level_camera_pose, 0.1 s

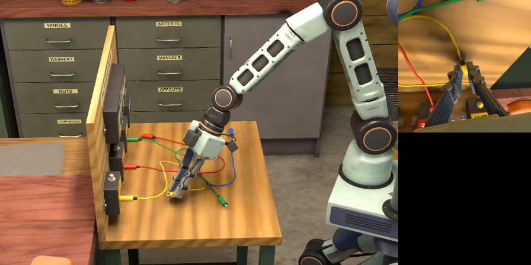R -57 999 1363, -46 86 -22, 44 1 -90, 13. Base. Camera 1043, 0 52 86, 100 0 0
R486750591454586478544501410013 B500500500

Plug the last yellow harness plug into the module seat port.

R491741598454586481539500408000
